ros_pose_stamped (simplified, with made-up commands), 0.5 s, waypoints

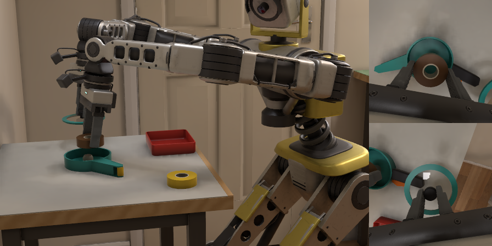R 527 -160 89, 17 4 -98, 23 -97 0, 24. L 559 -3 63, 17 -2 -98, -6 -100 0, 63. Base. Camera 955 1322 445, -42 -87 -25, -90 44 -2
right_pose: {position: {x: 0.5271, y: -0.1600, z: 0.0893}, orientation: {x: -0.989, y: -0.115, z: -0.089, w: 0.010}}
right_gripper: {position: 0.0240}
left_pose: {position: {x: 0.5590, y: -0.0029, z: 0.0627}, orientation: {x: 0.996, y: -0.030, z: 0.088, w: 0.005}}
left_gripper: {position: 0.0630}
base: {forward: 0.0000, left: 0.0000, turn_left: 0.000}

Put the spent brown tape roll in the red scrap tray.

right_pose: {position: {x: 0.5270, y: -0.1600, z: 0.0895}, orientation: {x: -0.989, y: -0.115, z: -0.089, w: 0.010}}
right_gripper: {position: 0.0003}
left_pose: {position: {x: 0.3934, y: -0.0248, z: 0.0813}, orientation: {x: 0.996, y: -0.030, z: 0.085, w: 0.002}}
left_gripper: {position: 0.0591}
base: {forward: 0.0001, left: -0.0001, turn_left: 0.000}
